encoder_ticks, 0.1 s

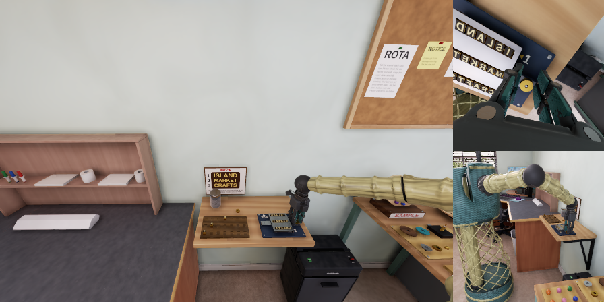R joints 130 72 27 106 -85 -65 -152, 628 -556 41, -1 0 -100, -5 -100 0, 30. Torso joints 715. Base. Camera 140 -26 728, 88 -24 -41, -26 -96 0
3529,2870,2357,3251,1086,1313,324,30,715,0,0,2048

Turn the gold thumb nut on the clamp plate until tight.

3525,2875,2363,3248,1086,1310,484,0,716,0,0,2048
